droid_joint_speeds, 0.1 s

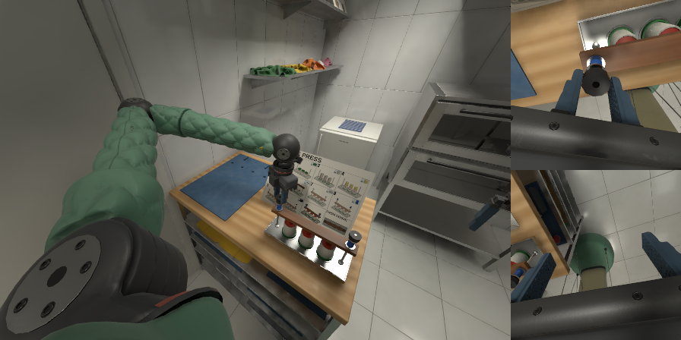R joints 93 53 -81 118 -84 98 -114, 670 -213 1200, 0 0 -100, 0 -100 0, 110. L joints 108 70 -111 136 -89 82 45, 540 308 1089, 0 0 -100, -34 -94 0, 33. Torso joints 763. Base. Head 42 34. Camera 128 61 1540, 61 55 -57, 67 -74 0

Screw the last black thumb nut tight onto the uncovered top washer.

[0.00, 0.00, 0.00, 0.00, 0.00, 0.00, 0.00, 0.00, -0.02, 0.00, -0.01, 0.00, -0.02, -0.01, 0.00, 0.78, 0.000, 0.000, 0.000, 0.00, 0.00, 0.00]
